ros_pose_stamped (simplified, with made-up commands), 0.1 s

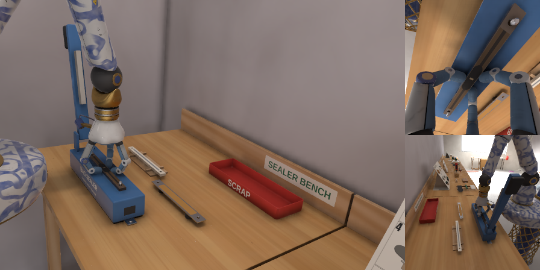R 377 15 61, 0 0 -100, 100 -1 0, 27, tips 0 -22 132, 18 11 132, -18 11 132. Base. Camera 57 -813 490, 57 75 -33, 81 -57 9
pose: {position: {x: 0.3771, y: 0.0148, z: 0.0609}, orientation: {x: 0.709, y: 0.705, z: 0.001, w: 0.001}}
gripper: {position: 0.0270}
thumb: {thumb_x: 0.0000, thumb_y: -0.0220, thumb_z: 0.1320}
index: {index_x: 0.0182, index_y: 0.0108, index_z: 0.1320}
middle: {middle_x: -0.0183, middle_y: 0.0109, middle_z: 0.1320}
base: {forward: 0.0000, left: 0.0000, turn_left: 0.000}

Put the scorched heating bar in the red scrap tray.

pose: {position: {x: 0.3772, y: 0.0148, z: 0.0609}, orientation: {x: 0.709, y: 0.705, z: 0.001, w: 0.001}}
gripper: {position: 0.0185}
thumb: {thumb_x: 0.0000, thumb_y: -0.0187, thumb_z: 0.1301}
index: {index_x: 0.0138, index_y: 0.0076, index_z: 0.1293}
middle: {middle_x: -0.0137, middle_y: 0.0083, middle_z: 0.1289}
base: {forward: -0.0002, left: 0.0001, turn_left: 0.000}
